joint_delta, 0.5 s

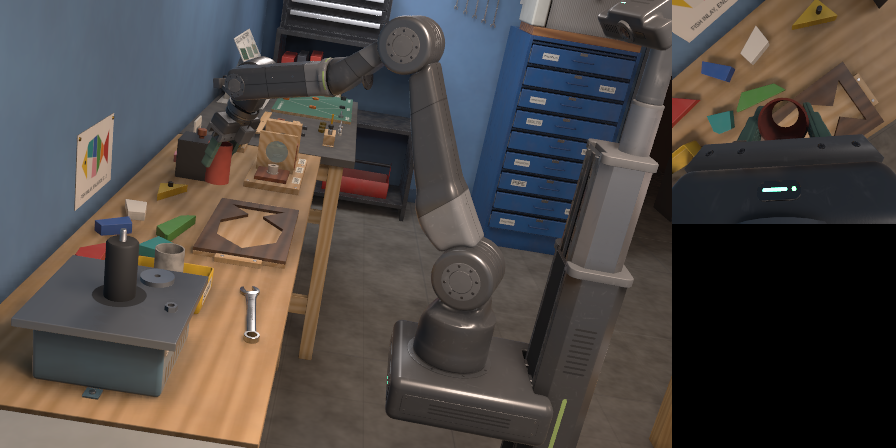R joints 19 33 71 -5 52 -168, 621 -279 176, 35 -20 -91, -48 -88 1, 53. Torso joints 347. Base. Camera 269 1303 648, 4 -94 -34, -98 -10 16

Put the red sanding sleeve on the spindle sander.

R384433556504511501499
